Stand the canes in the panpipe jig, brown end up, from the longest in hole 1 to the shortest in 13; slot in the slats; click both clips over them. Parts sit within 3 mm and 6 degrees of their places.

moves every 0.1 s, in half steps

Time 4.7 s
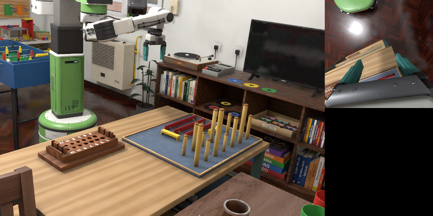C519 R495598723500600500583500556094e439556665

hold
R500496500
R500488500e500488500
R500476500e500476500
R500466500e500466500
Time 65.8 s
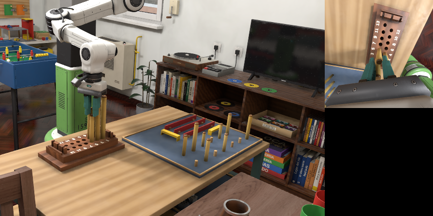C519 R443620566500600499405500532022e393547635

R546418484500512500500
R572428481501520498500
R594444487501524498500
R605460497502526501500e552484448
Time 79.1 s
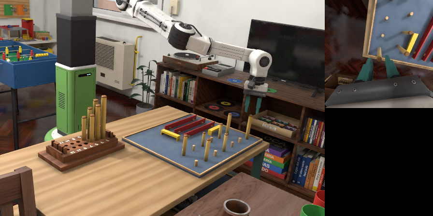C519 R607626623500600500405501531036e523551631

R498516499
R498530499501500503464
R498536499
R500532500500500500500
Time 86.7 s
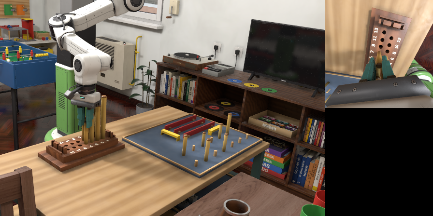C519 R438632561500600500405500531021e397554635

R500488500
R500468500
R504444499500502500514
R513420498e489454490
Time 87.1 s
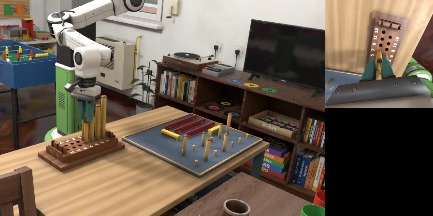C519 R438625561500600499405500532021e396551635

R535412497500506500500
R560420498500510500500
R584438502503512499500
R595450513503514499500
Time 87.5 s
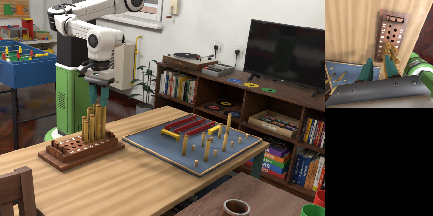C519 R452608561500600500408500539035e398543629

R598464524500516500500
R599474533500516500500e535494468
R601482538500516500500e537496468
R599488544500516500500
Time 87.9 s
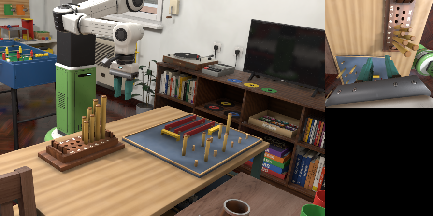C519 R473603568500600499413500549035e405542623

R600494548500516500500
R598498552501514498500
R596500553501514498500
R594502552500514500500e555510471
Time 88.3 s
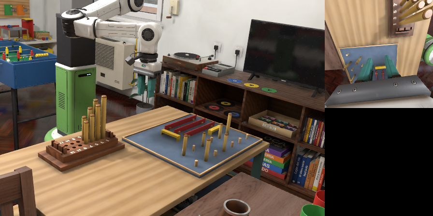C519 R494602579500600499419500559035e415546617

R596504553502514501500
R595504555500514500500
R595504555501514498500
R595504555501514498500
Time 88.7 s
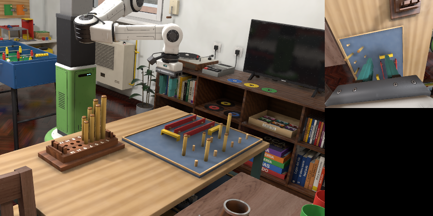C519 R514603590500600500426500567035e428549611

R595506555500514500500
R595508555500514500500e583512481
R593512554500514500500e586512486
R593514554500514500500e588514491
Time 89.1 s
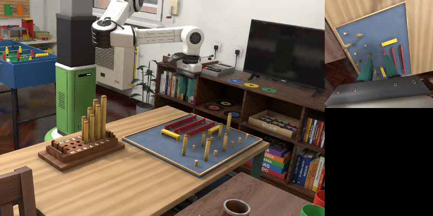C519 R534605602500600500433500574035e446552607

R593514554500514500500e591516496
R593516554501516498500e590518502
R593520556501514498500e591516507
R591522555500514500500
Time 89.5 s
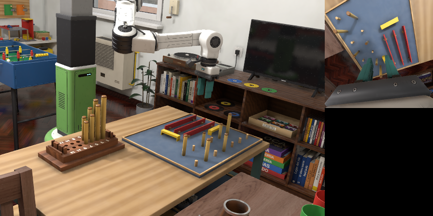C519 R554609614500600500441500581035e466555607

R591524554500514500500
R591526554499514497500
R591528555499514497500
R589528555500514500500
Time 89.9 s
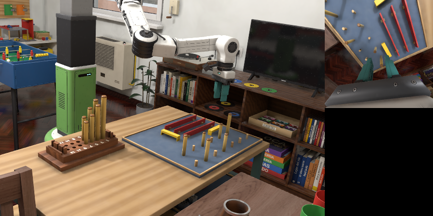C519 R573615625500600500450500587035e486559612

R581538548500514500500e581510535
R563554537499510497500e562516535
R540560525499506497500e539520529
R518552510
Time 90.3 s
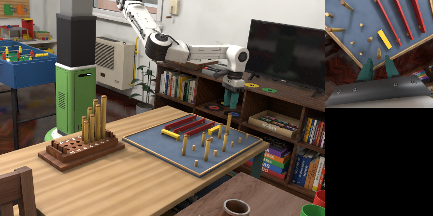C519 R585625632500600500456500590035e500562619

R504532501
R500514500
hold
hold
hold
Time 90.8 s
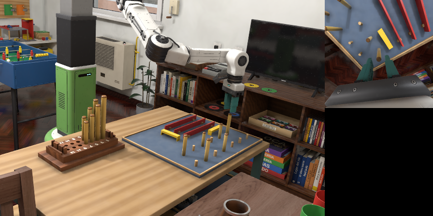C519 R585629632500600500456500590035e500564621

R499516497
R499532497502502501465
R498538499
R500530500500500500500
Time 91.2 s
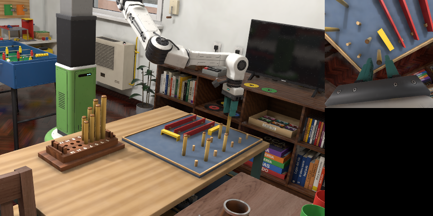C519 R585634632500600500457499590035e500566622

R500518500
R500506500
hold
hold
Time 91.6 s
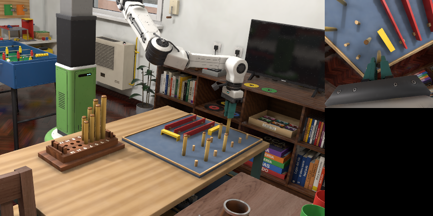C519 R585637632500600500456500590015e500567623

R498480499
R498456499
R496428499e495470479
R487414495e487462472
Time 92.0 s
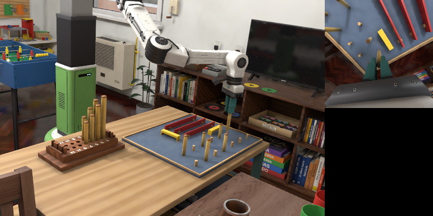C519 R585629632500600500456500590015e500564621

R460414486e463468466
R434426477e437476461
R417438471
R408448465
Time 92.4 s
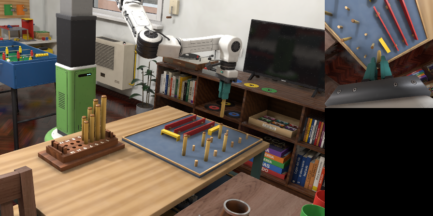C519 R575614628501600500457500590015e488559613

R405454462
R404456460e407468469
R405458458e403448468
R403462455e404454477
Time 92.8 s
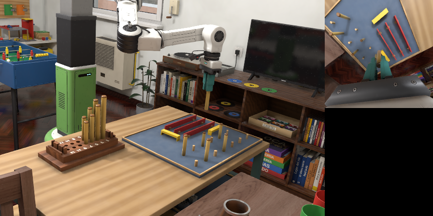C519 R556604620501600500456500590015e468553607

R404464453
R405468450
R406470448e406476503
R407474446e402448501
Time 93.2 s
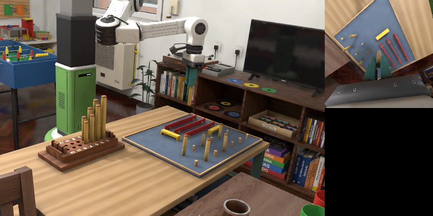C519 R533596609500600500456500590015e447548606

R406476443e404444506
R406480441e409464517
R408482442e417482524
R409484440e420482527
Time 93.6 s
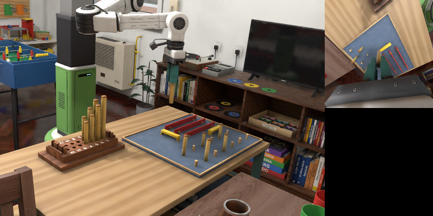C519 R516592598500600500456500590015e428540609

R407484439
R407484439
R407484439
R408484442
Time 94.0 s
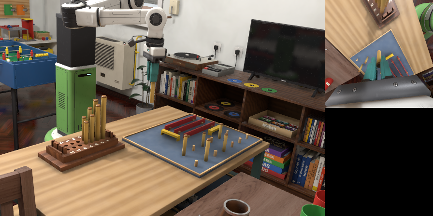C519 R494589584500600501456500590015e414537615

R407484444e449482531
R405484445e451480531
R402486448e455482531
R400488452
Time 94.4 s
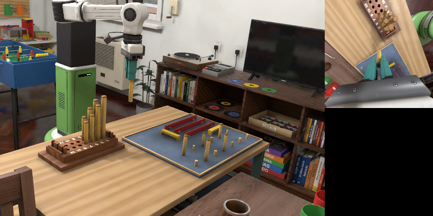C519 R473586572500600501456500590015e403533622

R398488458
R396488465
R394492477
R392498487e457494544
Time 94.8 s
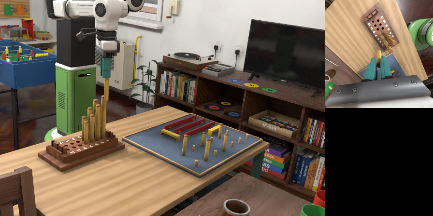C519 R451583565500600501456500590015e395532629

R399522496e457502549
R410548502
R433576504
R454594503
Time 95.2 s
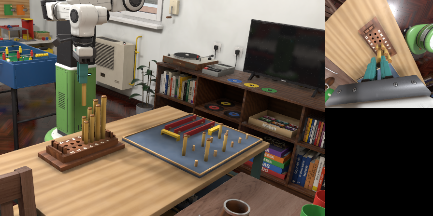C519 R433593564500600501456500590015e388536638

R474606501
R487608500
R496604501
R500596500
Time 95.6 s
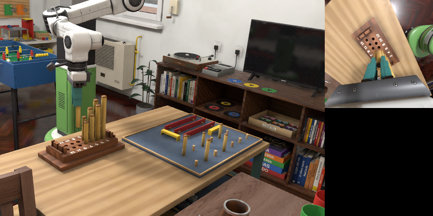C519 R429615565500600501456499590015e390549641

R500572500
R502546501
R500520500498500499500
hold
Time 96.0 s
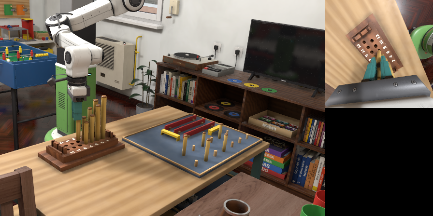C519 R429626565500600500456500590015e392555641

R500500500
hold
hold
R499500502
R497504501
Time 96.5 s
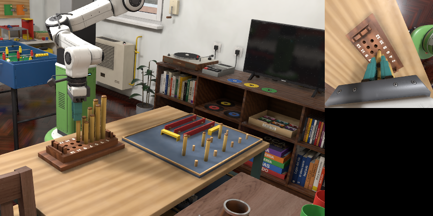C519 R429627565500600500456500590015e392555641

R497508501
R500512500
R502518501
R500524500
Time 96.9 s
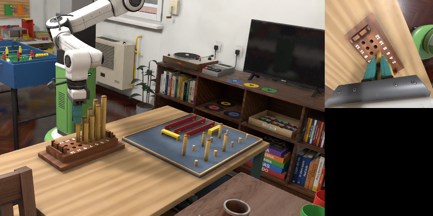C519 R429629565500600500456500590015e393557642

R500528500499500502500
R502526501
R502516501
hold
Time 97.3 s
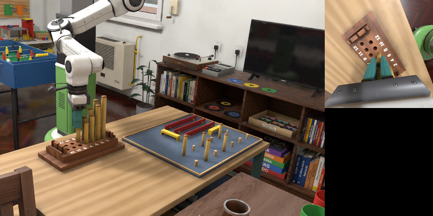C519 R429634565500600500456500590015e394559642

hold
R500502500500500500510
R500502500500500500506
hold
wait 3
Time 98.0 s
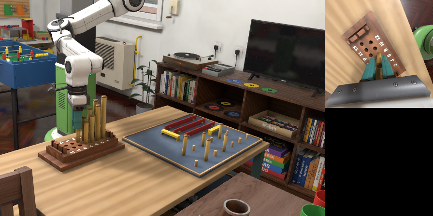C519 R429635565500600500456500590021e394559642

R500486500
R500466500
R506442496500498500514
R519422488500494500500
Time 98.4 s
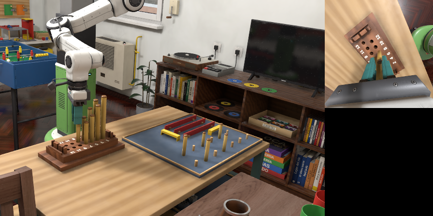C519 R429630565500600500456500590021e393556641

R544418477500488500500
R566424468500484500500
R586438467500480500500e538464439
R597452473500478500500e545468439
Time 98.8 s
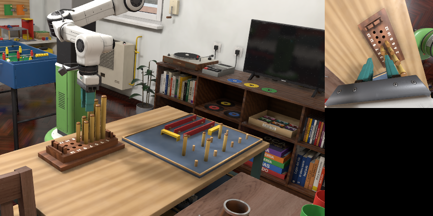C519 R442613559500600499446500584035e397548632

R606464482500478500500e552478442
R610476490500480500500e557488448
R612486495500480500500e559494453
R613496500501480498500e563498454
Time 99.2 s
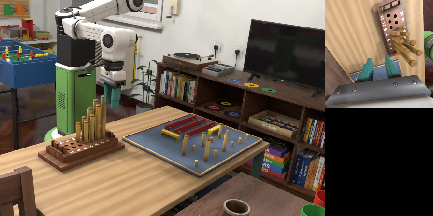C519 R465607556499600500434500575035e409545621

R615502505501480498500e566500458
R614504507500482500500
R614508507500482500500
R612512508500480500500
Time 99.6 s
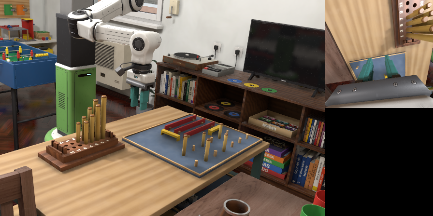C519 R489608557499600500424500565035e424545612

R612514508500480500500
R612516508498480499500
R611518510499480497500e585500477
R611520510501480498500
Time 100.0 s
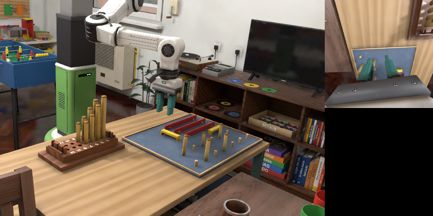C519 R510611558499600500416500555035e442547606

R611518510500482500500
R613520510498482499500
R611522510498480499500
R610524512500480500500
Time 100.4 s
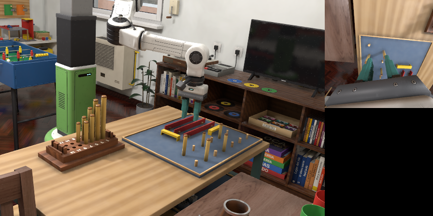C519 R537616560500600500409500541035e464547605

R599536509501484498500
R578558508499488497500
R547566504498492499500e565522521
R521558501e539518516
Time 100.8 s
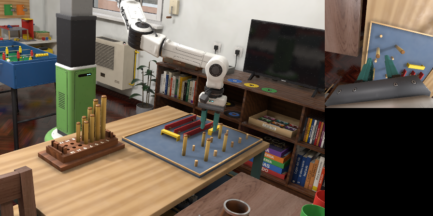C519 R553625562500600501405500532035e483551608

R503536499
R498516499
hold
hold
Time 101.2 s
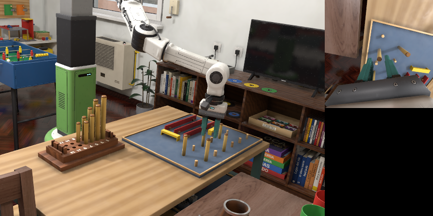C519 R554632562500600500405500531035e485553610

hold
R498516499500498500500
R498534499500498500465
R499540502
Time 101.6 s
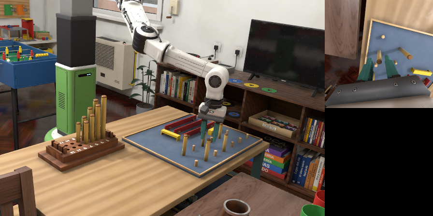C519 R554636562500600500405500531035e486554611

R500532500
R500518500
hold
hold
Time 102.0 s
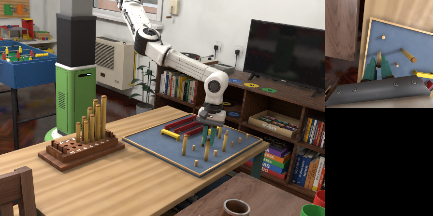C519 R554640562500600500405500531017e488557612

hold
hold
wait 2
R500480500
R500458500
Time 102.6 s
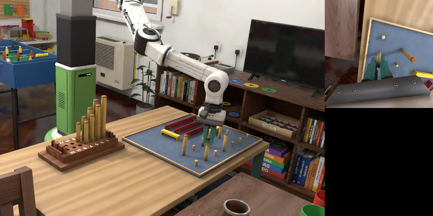C519 R554638562500600500405500531014e488556612

R496434499
R490420499e464462477
R468418495e444460474
R441430492e426468476
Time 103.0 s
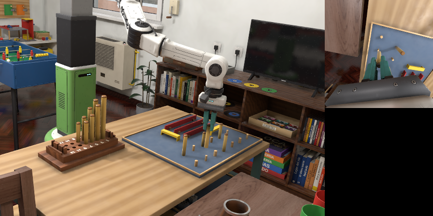C519 R551623561500600499405500531014e479549607

R417446488e407476482
R403458485
R397470485
R395474486
